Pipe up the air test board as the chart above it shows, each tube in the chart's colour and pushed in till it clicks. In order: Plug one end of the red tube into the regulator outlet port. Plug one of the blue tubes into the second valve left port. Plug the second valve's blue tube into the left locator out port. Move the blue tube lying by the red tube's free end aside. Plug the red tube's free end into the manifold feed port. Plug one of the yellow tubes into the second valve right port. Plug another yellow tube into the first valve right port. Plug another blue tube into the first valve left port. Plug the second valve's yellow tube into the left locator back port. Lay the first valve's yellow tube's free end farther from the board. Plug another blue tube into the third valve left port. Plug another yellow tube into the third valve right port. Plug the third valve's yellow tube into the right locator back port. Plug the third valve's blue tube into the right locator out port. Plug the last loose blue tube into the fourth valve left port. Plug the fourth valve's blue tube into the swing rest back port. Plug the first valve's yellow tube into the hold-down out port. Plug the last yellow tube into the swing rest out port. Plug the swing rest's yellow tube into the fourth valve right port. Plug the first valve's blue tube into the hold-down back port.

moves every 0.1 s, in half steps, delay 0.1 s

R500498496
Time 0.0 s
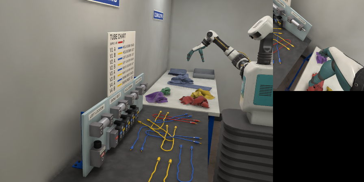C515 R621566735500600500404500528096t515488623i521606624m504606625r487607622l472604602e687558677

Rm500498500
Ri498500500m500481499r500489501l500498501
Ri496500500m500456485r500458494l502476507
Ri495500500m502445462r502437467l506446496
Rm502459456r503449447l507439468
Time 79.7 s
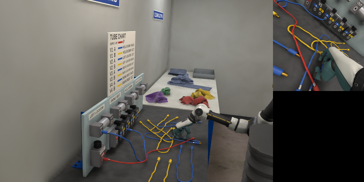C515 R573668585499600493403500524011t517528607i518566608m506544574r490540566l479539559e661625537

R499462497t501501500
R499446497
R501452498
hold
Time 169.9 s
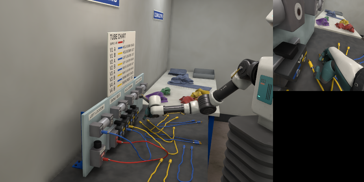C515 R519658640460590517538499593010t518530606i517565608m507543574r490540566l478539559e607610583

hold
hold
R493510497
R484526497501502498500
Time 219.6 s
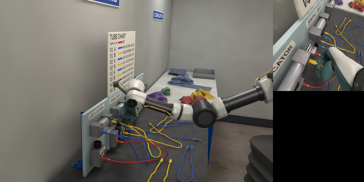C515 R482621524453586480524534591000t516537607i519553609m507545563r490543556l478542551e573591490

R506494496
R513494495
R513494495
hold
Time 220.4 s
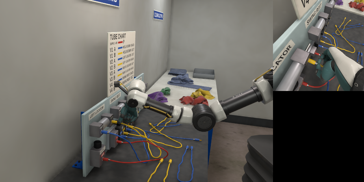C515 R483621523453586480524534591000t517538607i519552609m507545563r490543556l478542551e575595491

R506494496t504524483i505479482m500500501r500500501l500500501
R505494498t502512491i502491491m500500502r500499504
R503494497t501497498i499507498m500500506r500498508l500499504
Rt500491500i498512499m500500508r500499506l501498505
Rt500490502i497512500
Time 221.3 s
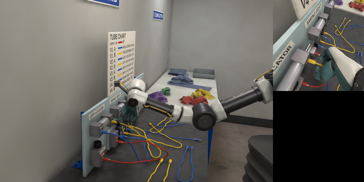C515 R483620523453586480524534591011t517529607i518565608m506544573r490541565l478540558e574594491

R517474497r500499501
R530454502501504498500
R542444515504510495500
R556466545508522493500l501499501
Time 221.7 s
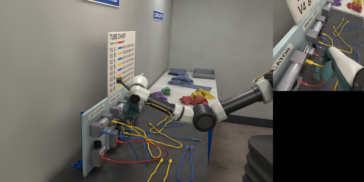C515 R489611526454587484529532590011t517529607i518565608m507544574r490540566l478540559e575595492

R568506573510530492500
R571542585511534490500
R567556581511534490500
R552558559509526491500
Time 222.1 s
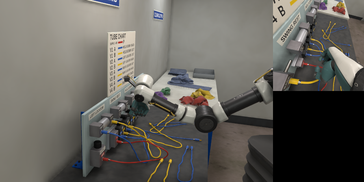C515 R501619541457590499548524584010t517529607i518565608m507544574r490540566l479539560e581600499

R540550533508518493500
R525532513506510496500
R515516505503506497500
R508504501
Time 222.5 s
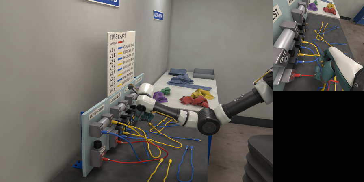C515 R506627546460592506557519580010t517529607i518565608m507544574r490540566l479539560e584604501

R504500500
hold
hold
hold
B500499500
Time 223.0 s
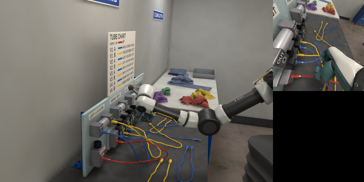C515 R506627546461592506557519580010t517529607i518565608m507544574r490540566l479539560e584604501

B499495500
B498489500
B496482501
B495476501
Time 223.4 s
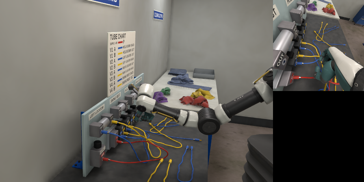C515 R507627550461592506557519580010t517529607i518565608m507544574r490540566l479539560e585604506

B494471501
B493466500
B492462500
B492459501
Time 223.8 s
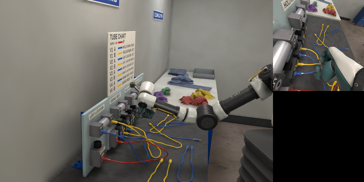C515 R509627567461592506557519580010t517529607i518565608m507544574r490540566l479539560e587604520

B491456501
B490454501
B490452501
B490452501
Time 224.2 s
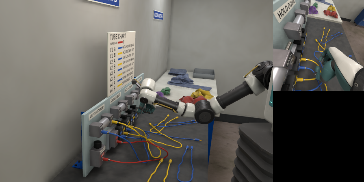C515 R511627584461592506556519580010t517529607i518565608m507544574r490540566l479539560e589604539

B490452501
B491453501
B491455501
B491458501
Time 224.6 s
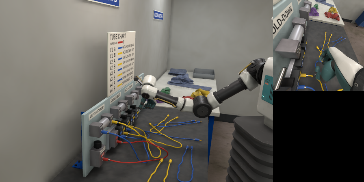C515 R513627606461592505556519580010t517529607i518565608m507544574r490540566l479539560e591604559

B492461501
B493465501
B494470500
B495476500
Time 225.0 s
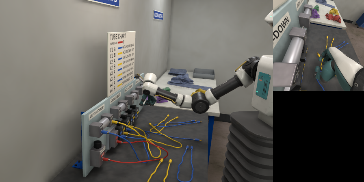C515 R515627619461592505556519580010t517529607i518565608m507544574r490540566l479539560e593604574

B496481500
B497487501
B499492500
hold
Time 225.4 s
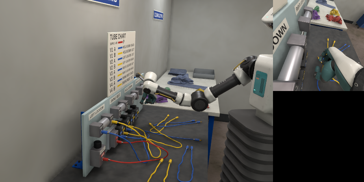C515 R515627625461592505556519581010t517529607i518565608m507544574r490540566l479539560e594604580

hold
hold
hold
hold
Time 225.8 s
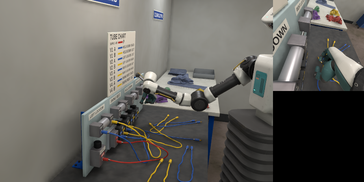C515 R515627625461592506556519581010t517529607i518565608m507544574r490540566l479539560e594604581

R519518511503502497500
R536540518510506493500
R555564529513508491500
R566576534516510490500
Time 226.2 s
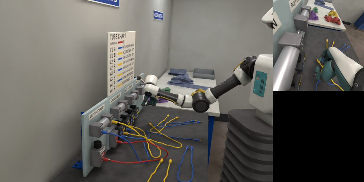C515 R523637629465593513560512579010t517529607i518565608m507544574r490540566l479539560e598608582

R570588539517510488500
R563590535516508490500
R539578524510506493500
R516564514506502496500
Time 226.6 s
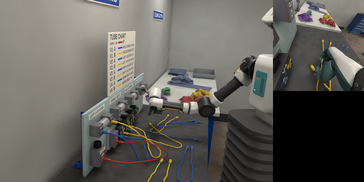C515 R533653636472593522564501577010t517529607i518565608m507544574r490540566l479539560e607615584

R501540503
R499522497
R501506498
hold
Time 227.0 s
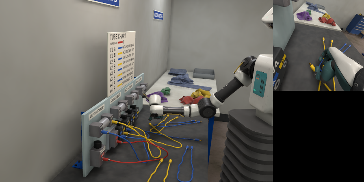C515 R533659637473593523564500577010t517529607i518565608m507544574r490540566l479539560e607615583

hold
hold
R495510502500502500500t500497500i500503500
R486528507500506500500
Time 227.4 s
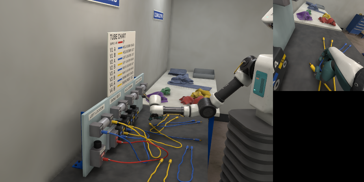C515 R532660637473593523564500577011t517528607i517565608m507544574r490540566l479539560e606615583

R483542508500506500500
R487544505
R495536502499502502500
R500522500
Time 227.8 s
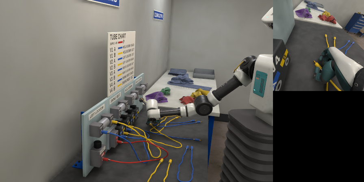C515 R529669639473593524567500575015t517526607i517567608m507544574r490540566l479539560e600610581

hold
R503500497
hold
hold
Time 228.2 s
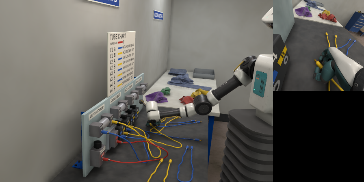C515 R529670639473593523567501574015t517526607i517568608m507544574r490540566l479539560e599610581

hold
Rt500505500i500495500
hold
Ri500495500
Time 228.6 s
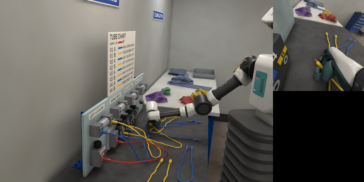C515 R529670639473593523567501574010t517529607i518564608m507544574r490540566l479539560e599610581

Rt500502500i501495500
Ri501495500
Rt500498499i500499499
Rt501505497i501494497m500500498r500500499l500501499
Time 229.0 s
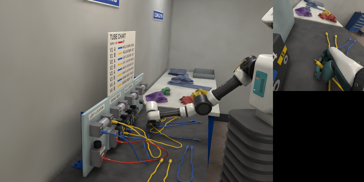C515 R529670639473593523567501574007t517530607i518560608m507544574r490540566l479539560e599610581

Rt501511495i502489494m500500497r500500497l500500497
Rt501515494i502487493m500500497l501500497
Rm500500497r500500497l501500497
R503492499t501513494i502488494m500500497r500500497l501501497
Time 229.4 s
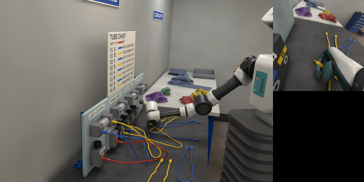C515 R529670639473593523567501574002t517534605i518557607m507544570r490540563l479539556e599610581

R503484499m500500497
R503470499m500500497r500500497l500500498
R503452499i498487492m500500497r500500497l500500498
R503448499
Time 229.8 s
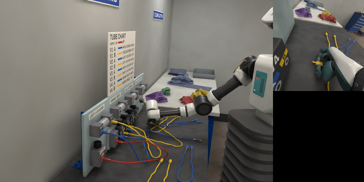C515 R529666639473593523567501574000t516535605i523557608m507544567r490540559l479540554e601611582

R503458499t504511495m500500497r500501498l500501498
R502476496
R501488498
R501494498i503488492m500501498r500501499l500501499
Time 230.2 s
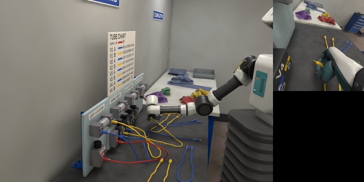C515 R529660639473593523567501574001t518535605i518557608m507544564r490541558l479541552e602611582

hold
hold
R523492497r499501499
R545490494502500501500
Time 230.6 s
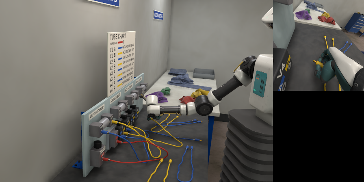C515 R532660639473593524567501574002t518535605i518557608m507545562r490542556l478542551e603612583

R570490490
R585488488502500501500
R591488488502500501500
R590488490504500502500
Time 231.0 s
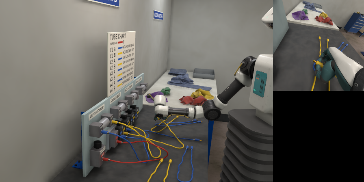C515 R546658637472593525567500575002t518535605i519557608m507545562r490542556l478542551e620621587

R588492489
R590492490502500501500
R591494488501498503500
R591496488
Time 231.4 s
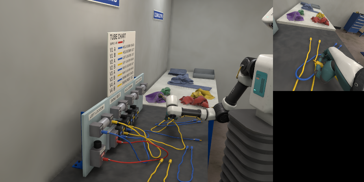C515 R563657635470592526566500575002t518535605i519557607m507545562r490542556l478542551e639625593

R589498488502500501500
R588500489502500501500
R588504489504500502500
R588510489
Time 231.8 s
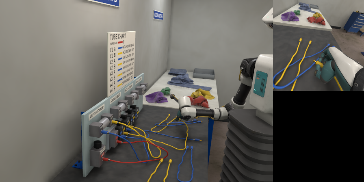C515 R581658633469591527566500575002t518535605i519557607m507545562r490542556l478542551e658624599

R584524490502500501500
R572534491
R550542492
R525540494
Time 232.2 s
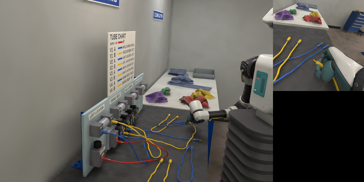C515 R596664632468591528566500575002t519534605i519557607m507545562r490542556l478542551e673621601

R506532496
R501520498t501509496i502490494r500501500
R499510497t500503499i501496499
Rt500499500i500501500r500499500
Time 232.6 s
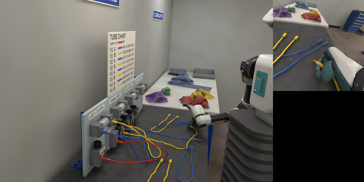C515 R597669632469591528566500575003t519534606i518558608m507545562r490543556l478542551e674622598

Rt500497500i500503500r500499500
R498498499t500495500i500504499
Ri500503499
hold
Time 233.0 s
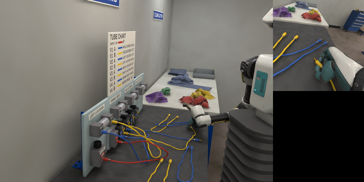C515 R597670632468591528566500575010t519529606i518563608m507545562r490542556l478542551e674622598

Rt499499499
Ri499500500
R499496497
hold
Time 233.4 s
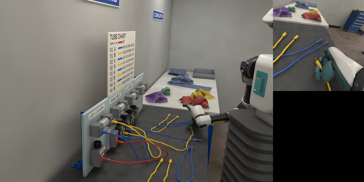C515 R597669632468591528566500575011t518528605i518563608m507545562r490542556l478542551e674622598

R499496497
R499494497
hold
R499494497t500501500
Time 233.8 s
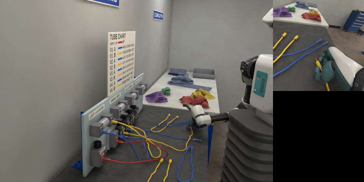C515 R597669632468591528566500575011t518528605i518563608m507545562r490542556l478542551e674622598

R499486497
R499474497
R498456499
R498448499t500501501i500501500m500499505r500499502l501498502
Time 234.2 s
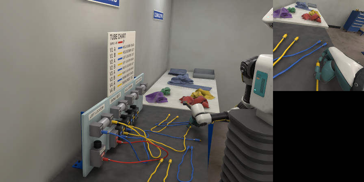C515 R597665632468591528566500575010t518529605i518563608m507545562r490542556l478542551e674621601

R498460499m500499506r500499506l500498505
R499482497t499500501m500500506l501498505
Rm499500506l500499503
Rm499500505r500500502l500500502
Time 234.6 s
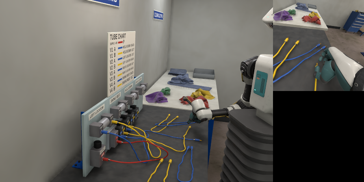C515 R597660632468591528566500575010t518529607i518564608m507544570r490540562l479539556e674619604

Rm500499504r500500502l500500502
Rm500500502r500500502
Rr500500502l501500502
R495498498m500500501r500500502
hold
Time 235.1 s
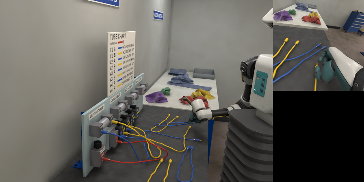C515 R596660632468591528566500575010t517529607i518564608m506544574r490540565l479539559e674619603

R495498498l500500501
hold
hold
hold
R495472496501490498500
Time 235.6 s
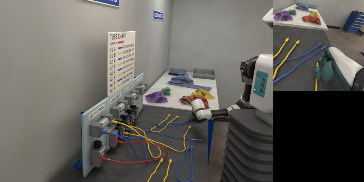C515 R596660632468591528566500575010t517529607i518564608m506543574r490540566l479539560e673619603

R493448492499476493500
R491454487493460486500
R489482482488448477500
R488500477485442469500
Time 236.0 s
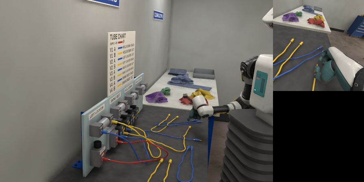C515 R595653630470593519550498586010t517529607i518564608m506543574r490540566l479539560e675613612

R487506475484442467500
R491504472485444465500
R494500471484444462500
R496496470484446462500
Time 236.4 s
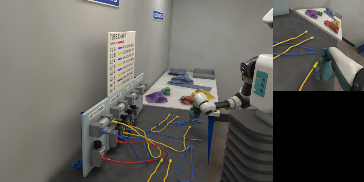C515 R594655625489599501512501599010t517529607i518564608m506543574r490540566l479539560e674608618

R497498472484446462500
R497500472484444462500
R499502473483444464500
R502504472483444466500
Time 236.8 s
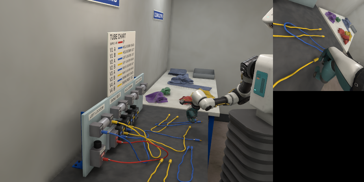C515 R595655619517598491476513596010t517529607i518564608m506543574r490540566l479539560e670604623

R503504473480444467500
R505502474480442467500
R506498476479442469500
R508498477479442469500
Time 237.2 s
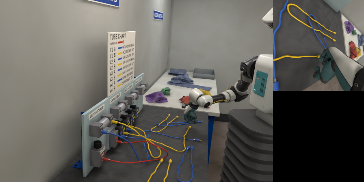C515 R597655615543590490447534578010t517529607i518564608m506543574r490540566l479539560e667601627

R509496480479442469500
R511496481478444470500
R513496482477446472500
R512496483479454478500
